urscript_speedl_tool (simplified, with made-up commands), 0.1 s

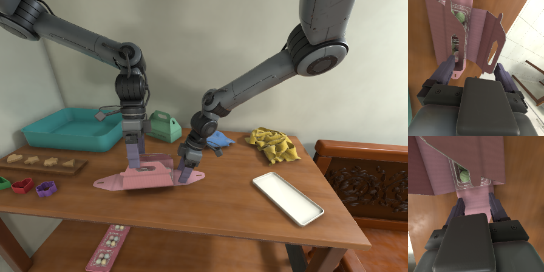R -62 457 542, -34 94 -6, -16 0 99, 57. L -191 346 479, 3 97 -25, 14 -25 -96, 94. Base. Camera 474, 2 48 88, 100 -4 0

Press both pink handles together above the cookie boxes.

right: speedl(in_tool([0.000, 0.000, 0.000, 0.00, 0.00, 0.00]), a=5)
right: rq_move(100)
left: speedl(in_tool([0.001, -0.098, 0.036, 0.63, 0.01, 0.00]), a=5)
left: rq_move(1)
set_base([0.000, 0.000, 0.00])
